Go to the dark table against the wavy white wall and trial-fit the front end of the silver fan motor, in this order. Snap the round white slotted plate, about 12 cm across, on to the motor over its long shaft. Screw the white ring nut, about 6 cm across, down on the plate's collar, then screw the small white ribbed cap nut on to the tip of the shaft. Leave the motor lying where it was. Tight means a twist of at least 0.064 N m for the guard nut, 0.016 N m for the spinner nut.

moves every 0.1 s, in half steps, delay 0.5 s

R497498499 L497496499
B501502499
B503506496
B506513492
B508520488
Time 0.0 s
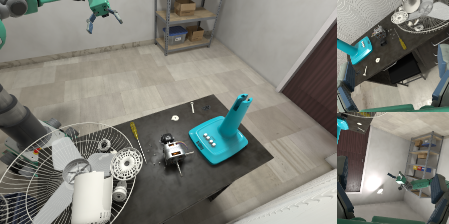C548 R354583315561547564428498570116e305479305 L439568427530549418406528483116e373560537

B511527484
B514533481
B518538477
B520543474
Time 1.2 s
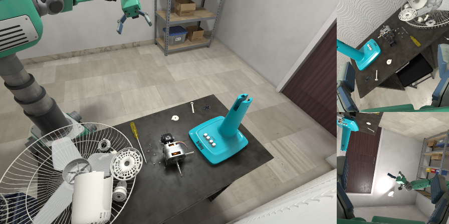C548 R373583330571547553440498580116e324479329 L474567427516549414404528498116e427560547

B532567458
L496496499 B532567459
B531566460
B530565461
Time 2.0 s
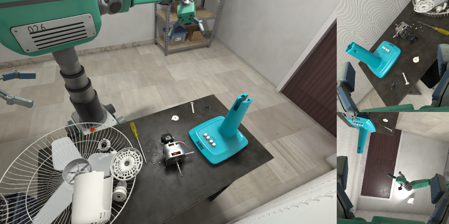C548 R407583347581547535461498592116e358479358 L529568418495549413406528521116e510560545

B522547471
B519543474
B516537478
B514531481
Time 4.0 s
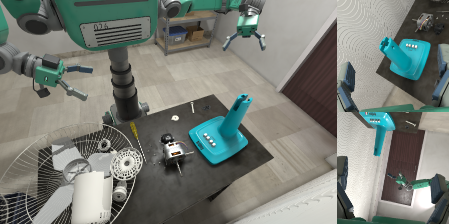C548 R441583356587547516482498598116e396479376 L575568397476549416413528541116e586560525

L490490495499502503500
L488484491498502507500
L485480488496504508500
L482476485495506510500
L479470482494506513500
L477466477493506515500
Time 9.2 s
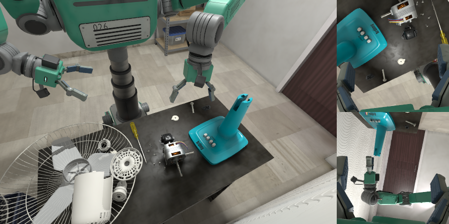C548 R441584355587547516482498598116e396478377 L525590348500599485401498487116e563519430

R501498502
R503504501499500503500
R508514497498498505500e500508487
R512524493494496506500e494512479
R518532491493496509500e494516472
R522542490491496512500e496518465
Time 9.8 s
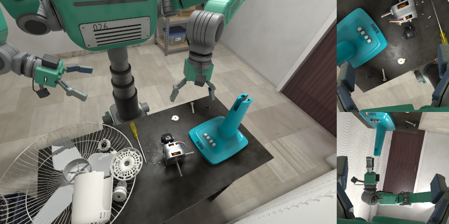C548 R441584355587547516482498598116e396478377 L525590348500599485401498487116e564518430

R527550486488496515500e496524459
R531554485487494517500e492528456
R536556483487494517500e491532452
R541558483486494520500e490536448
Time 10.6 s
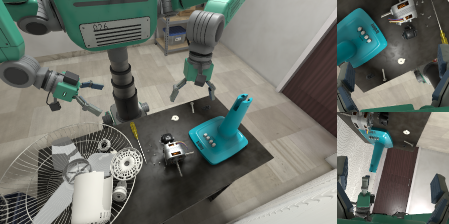C548 R450601350577562515475507597116e394486364 L525590348500599485401498487116e564519430

R540530475484500521500e479554448
R535522474487502522500e478556451
R529516475491504522500e475560454
R521508475493504522500e471562455
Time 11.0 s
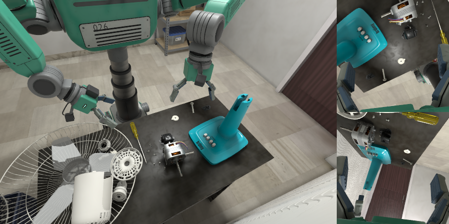C548 R460613346566574510470513595116e391495353 L525590348500599485401498487116e564518430

R512500474495504521500e470562458
R503494473499504522500e470560464
R495490474501506521500e472558470
R487486477503504520500e473554474
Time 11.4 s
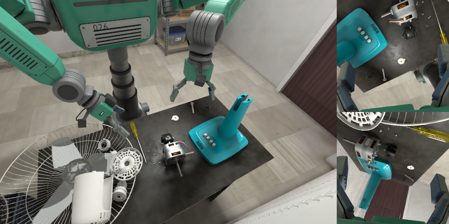C548 R468618340554584503468517593116e387506343 L525590348500599485401498487116e564519430

R484484478505504519500e475550477
R481482482507504519500e476546481
R477484485506504517500e482540485
R478484487507502512500e485532488
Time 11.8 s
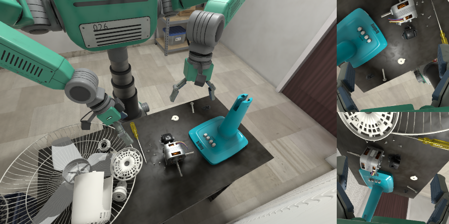C548 R470618334540592500469514594116e380517336 L525590348500599485401498487116e564519430

R479486490506500511500e488526491
R485486493505500509500e491522493
R488490496e496516495
R493494498501502504500e497510497
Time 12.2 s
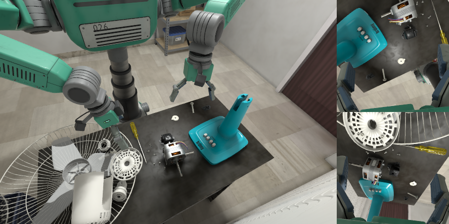C548 R466615329527596503470506595116e375526332 L525590348500599485401498487116e564518430

hold
hold
hold
hold
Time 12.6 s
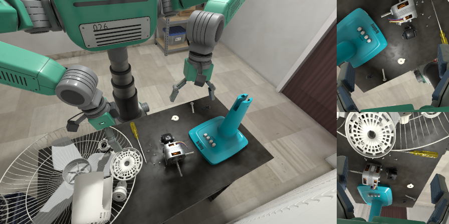C548 R463613327522597506470500596116e372530331 L525590348500599485401498487116e564518430

R501496504
R502494506
hold
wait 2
R499506503 L494528483504496501500
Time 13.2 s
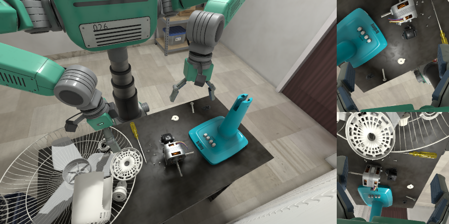C548 R462613327521598507471500596116e372530331 L525590348500599485401499487116e564518430

R499516503 L486558467511492500500
R500522500 L482576457513492502500
R500522500 L482574456511492502500
R499520503 L483572459511490502500
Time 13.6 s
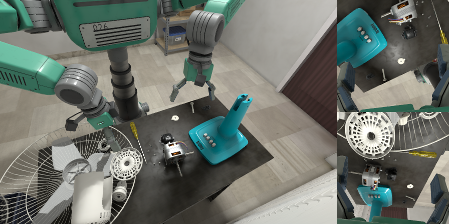C548 R462612327521598507471500596116e372530331 L525590348500599485401499487116e564518430

R499518504 L484572461511490500500
R501518502499498498500 L483572459511492500500
R501520502 L483572459511492502500
R499520503 L483572459511490502500
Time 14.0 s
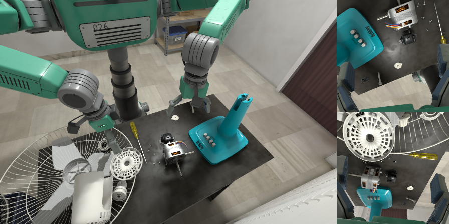C548 R462617327521598507471500596116e373532330 L522604339500600494402498481116e556528418

R501518502 L486568461509492501500
R501510502 L491542476504496501500
R501502504
hold
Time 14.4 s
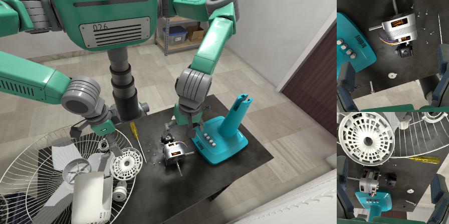C548 R462622327521597507470500595116e373534329 L519620330498600504403499475116e545542407

hold
hold
hold
R501506502500500500460 L498518505507500502480
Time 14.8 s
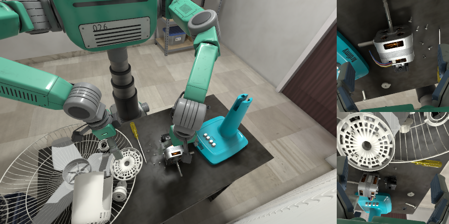C548 R462625327521597507470500595116e374536329 L517630324497600509404500471116e535553401

R501516502500502500460 L494536506514500503500
R501522502500502500460 L494544506514500503500
R501522502 L498534505
R502520506500500500460 L498528507502500499500
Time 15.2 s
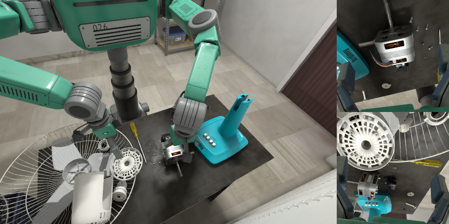C548 R462625327521597507470500595116e374536329 L517630324497600508404500471116e535553401

R504522505500500500460 L500524506
R506524504500500500460 L500526506
R506524504500500500460 L501522504
R506522504500500500460 L499514504
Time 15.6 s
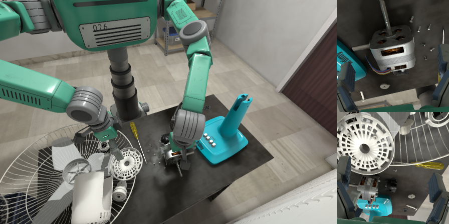C548 R463629327521597507471500596089e375538328 L516638324495599516404500471116e527563398

R506522504498500501460
R506524504498500501479
R508522505
R506512504
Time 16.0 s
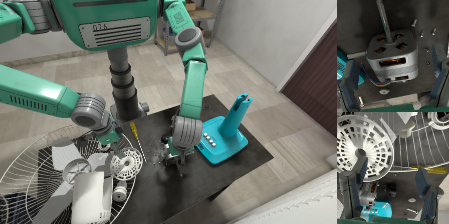C548 R463635328521597507471499596067e378541328 L516644324495598517404500471096e524568398

R501502504
hold
R499498503500500500478 L501496508500500500460
L501496508500500500460
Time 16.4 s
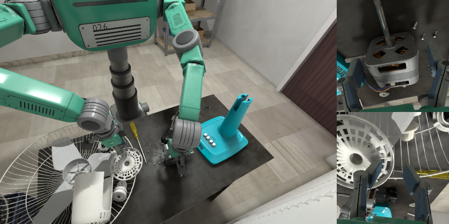C548 R465640328521598507471500596022e381544327 L516645324495598517404500471096e523569398

L501496508500500500460
hold
L500496506500500500460
L498496507500500500490
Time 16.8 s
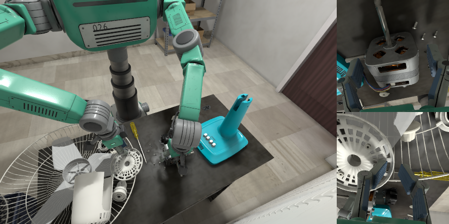C548 R465641328521598507471500596009e381544327 L516645324495598517404500471096e523569398

L500496506499500503490
L500496506499500503490
hold
hold
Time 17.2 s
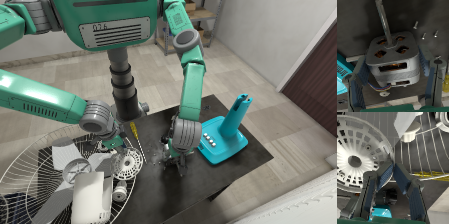C548 R465641328521598507471500596003e381544327 L516644324496598517404501471075e523569398

hold
hold
R501492502 L499490504489500498500
R503488503 L501484502479500495500
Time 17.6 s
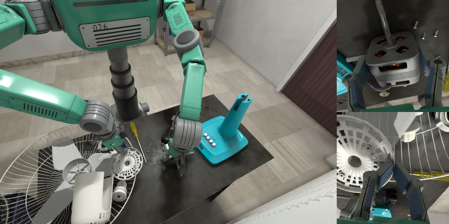C548 R465641328521598507471500596003e381544327 L516644324495598517404500471075e523568398

R504484505 L503476501470500494500
R504482505 L503474501467498491500
R503478503 L501472504464500490500
R504474505 L499472504464500490500
R505470507499500498500 L500468506462500490500e523436515
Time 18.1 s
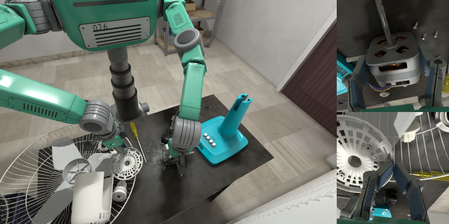C548 R465641328521598507471500596003e381544327 L516644324497599512404501471075e531563400

R506466506 L500472506464500490500
R506466504 L500478506464498490500
R508466504 L498484507464496490500
R508470505 L498486507464494490500
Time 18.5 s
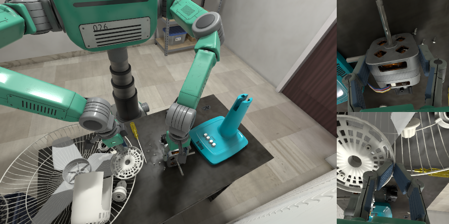C548 R466637328521598507471500596003e380542328 L516642324504599488404501471075e542550404

L501488508466494489500
R501492504 L501492508465494487500
R499496503 L503494508464494488500
L498498507464494488500
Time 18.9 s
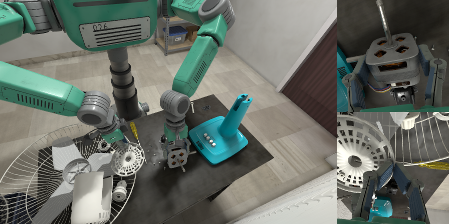C548 R467631328522597507471500596003e380539328 L516639324513592462405500469075e542538406

L498502511464494488500
L494504517465494487500
L492510524468494488500
L488516530472492489500
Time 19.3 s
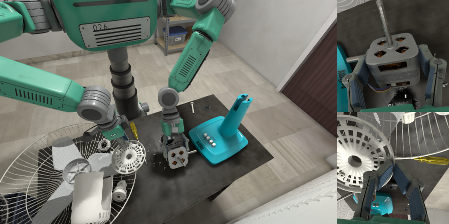C548 R468629329522597507471500596003e380538329 L516639325522578441406501466075e540537406

L484524538485494493500
L484530538497496497500
L491524522502498499500
L501514504502500499518
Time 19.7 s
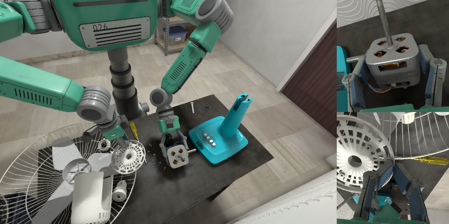C548 R468628329522597507471500596003e380538329 L515640328532557425408500461075e541546404

hold
L503500503502500499500
hold
hold
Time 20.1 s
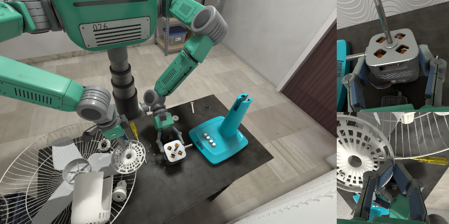C548 R468628329522597507471500596003e380538329 L512645335537547420409500458075e538553402

hold
L498496507
L495490515
L491486522
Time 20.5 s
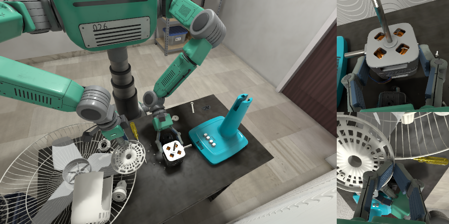C548 R468628329522597507471500596003e380538329 L512645334538547420409500458093e538553402

L490484525
L492486524
L497490514
hold
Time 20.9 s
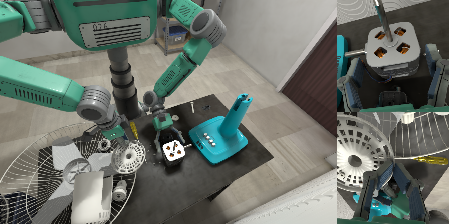C548 R468628329522597507471500596003e380538329 L512646335538547420409500458094e538553402

hold
R500488511504500492500 L504472516515500505495
R500478517505498483500 L507448530528500513487
R499472522508498480500 L507432536534500517500
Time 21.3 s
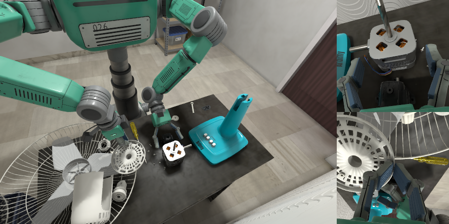C548 R468628329522597507471500596003e380538329 L510643339537547420409500458094e539551403

R499472522508498480500 L506436534536500517486e533410539
R499474522508498480500 L510438528538498516500e523412540
R499476522508498480500 L511440524536498517493
R499476522508496480500 L509442520536498517500
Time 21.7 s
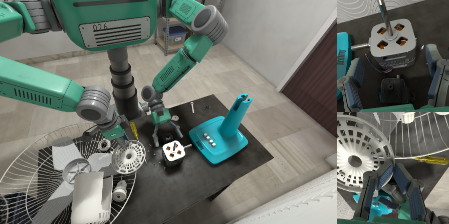C548 R468627330525596508471499596003e376538328 L510640341536553424409501458093e543543405

R499474522507496478500 L512444517536498517492
R499474522507498478500 L513444512536498517500
R501476521508498480500 L513446512534498517494
R503478520508498480500 L510450511533498520500
